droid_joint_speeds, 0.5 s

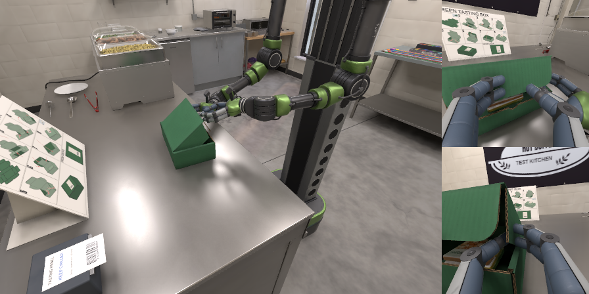R joints -1 -3 70 113 -54 -36, 604 -110 95, 98 16 9, 16 -99 1, 0, tips 0 -11 143, 12 3 146, -12 5 142. L joints -8 -9 98 77 -62 15, 552 15 143, 85 -45 -27, -47 -88 0, 34, tips 0 26 145, 12 -25 147, -12 -24 146. Torso joints 780. Base. Camera 817 718 537, -34 -73 -60, -90 43 -1

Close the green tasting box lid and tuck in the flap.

[0.00, 0.00, 0.00, 0.00, 0.00, 0.00, 1.00, 0.000, 0.000, 0.000, 0.000, 0.000, 0.000, 0.000, 0.000, 0.000, -0.11, -0.03, 0.44, -0.67, -0.11, 1.05, 0.72, 0.000, 0.000, 0.000, 0.000, 0.000, 0.000, 0.000, -0.003, 0.002, 0.000, 0.000, 0.000, 0.000]
